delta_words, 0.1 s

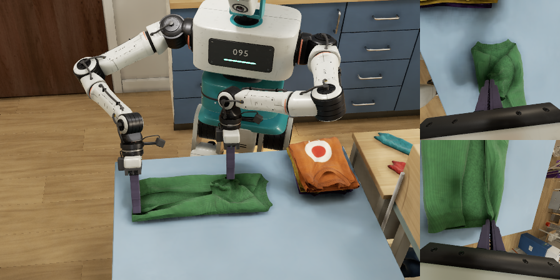R -200 1189 1039, 6 85 -52, 10 -53 -84, 3. L 86 1174 1173, 3 96 -29, 3 -29 -96, 2. Base. Camera 2037, 1 66 75, 100 -2 0

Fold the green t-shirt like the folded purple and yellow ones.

R down 2 away 2 tipaway 1 close 3 L down 4 away 2 close 2 B500500500
